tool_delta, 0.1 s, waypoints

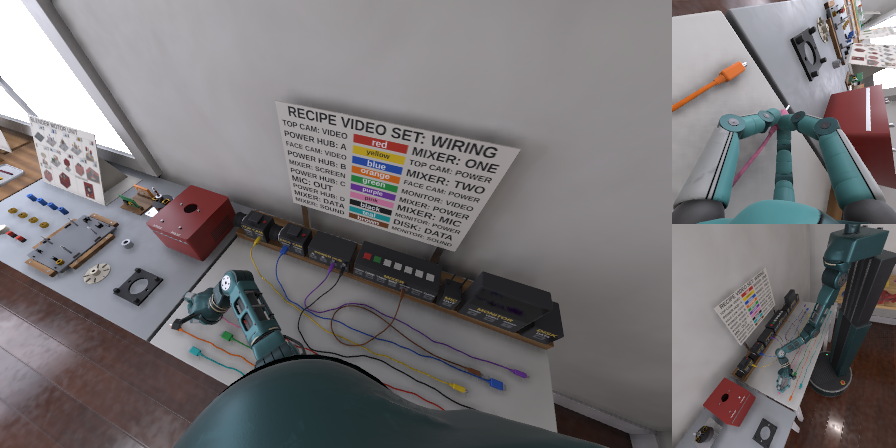R -446 752 319, -79 52 33, 9 -43 90, 1, tips 0 -13 152, 1 0 146, -11 6 152. Base. Head -18 50. Camera 794, 0 76 65, 100 0 0

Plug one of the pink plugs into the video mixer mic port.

R500512473500501500499t500511495i498499499m514491492 B500500500 E501500
